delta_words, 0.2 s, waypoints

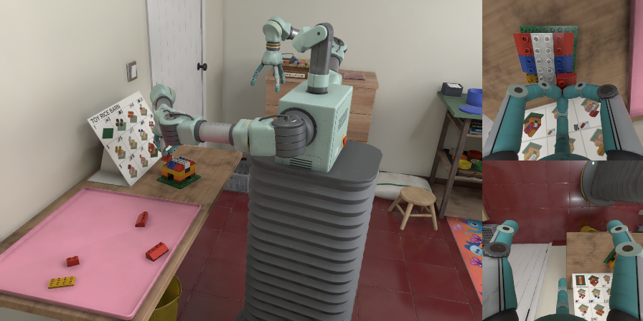R 143 446 1750, 0 100 0, -70 0 -71, 142, tips 0 -82 147, 71 41 147, -71 41 147. L -278 664 1459, 0 100 0, -6 0 -100, 4, tips 0 10 133, 9 -6 132, -8 -5 132. Base. Camera 777, 1 42 91, 100 -3 0

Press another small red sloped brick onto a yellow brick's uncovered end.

R right 0 L away 2 tipaway 0 close 4t500496497i494504496m505503496 B500500500
